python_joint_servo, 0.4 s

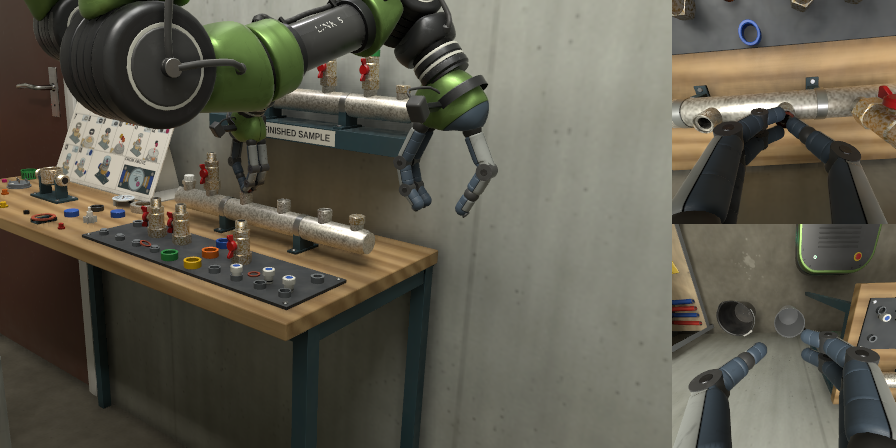R joints 9 -12 120 -39 -95 -111, 378 -335 195, 0 0 -100, -8 100 0, 37, tips 0 -28 146, 12 27 147, -12 27 147. L joints -10 18 68 -40 -88 -87, 578 203 99, 0 0 -100, 16 99 0, 1, tips 0 11 145, 12 -7 147, -12 -6 146. Torso joints 790. Base. Camera -298 -688 375, 77 58 -28, 61 -79 3
right.servo_j([0.149, -0.215, 2.096, -0.677, -1.666, -1.946])
right.gripper.move(0.037)
right.move_thumb(0.000, -0.028, 0.146)
right.move_index(0.012, 0.027, 0.147)
right.move_middle(-0.012, 0.027, 0.147)
left.servo_j([-0.179, 0.317, 1.193, -0.700, -1.537, -1.512])
left.gripper.move(0.001)
left.move_thumb(0.000, 0.011, 0.145)
left.move_index(0.012, -0.007, 0.147)
left.move_middle(-0.012, -0.006, 0.146)
torso.move(0.790)
base.move(0.000, 0.000, 0.000)

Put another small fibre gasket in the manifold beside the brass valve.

right.move_index(0.012, 0.026, 0.147)
right.move_middle(-0.012, 0.026, 0.147)
left.servo_j([-0.179, 0.316, 1.196, -0.700, -1.537, -1.513])
left.gripper.move(0.002)
left.move_thumb(0.000, 0.012, 0.144)
left.move_index(0.012, -0.010, 0.146)
left.move_middle(-0.012, -0.010, 0.146)
